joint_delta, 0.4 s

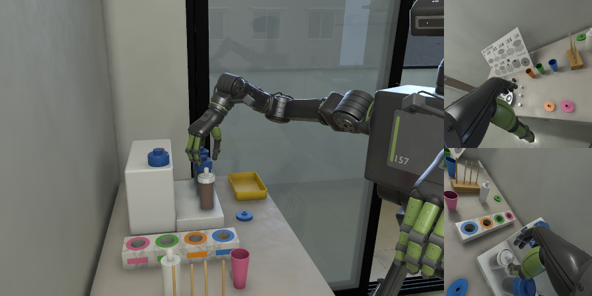R joints 140 104 -118 116 80 -78 14, 378 -466 204, -1 0 -100, 100 0 -1, 42, tips 15 18 124, 24 75 125, 6 75 126, -10 40 66, -22 39 60. L joints 98 47 -71 121 72 -97 69, 450 157 277, 0 0 -100, -100 0 0, 96, tips 15 12 123, 21 -106 124, 4 -106 125, -13 -107 122, -28 -104 102. Torso joints 399. Base. Camera 925 315 553, -58 -75 -32, -79 61 0

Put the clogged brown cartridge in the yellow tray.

R501504491501496508498501t500500500i500501500m500500500r500500500l500500500 L499501499501499501501500 T501 B500500500
